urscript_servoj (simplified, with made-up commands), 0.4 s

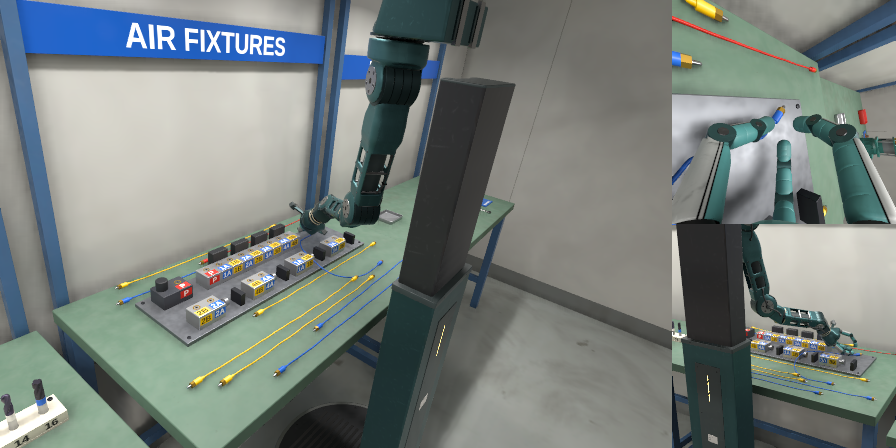R joints 37 6 70 36 -40 41, 478 -294 53, 47 -69 -56, -56 -72 42, 26, tips 0 -22 153, 19 11 153, -19 11 153. Torso joints 832. Base. Camera -393 875 730, 50 -76 -41, -80 -59 12
servoj([0.6396, 0.0963, 1.2230, 0.6246, -0.6983, 0.7141])
rq_move(209)
set_thumb([0.000, -0.022, 0.153])
set_index([0.019, 0.011, 0.153])
set_middle([-0.019, 0.011, 0.153])
set_torso([0.832])
set_base([0.000, 0.000, 0.0000])

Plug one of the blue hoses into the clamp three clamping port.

servoj([0.7029, 0.1904, 1.0407, 0.7881, -0.7286, 0.4486])
set_middle([-0.018, 0.010, 0.153])
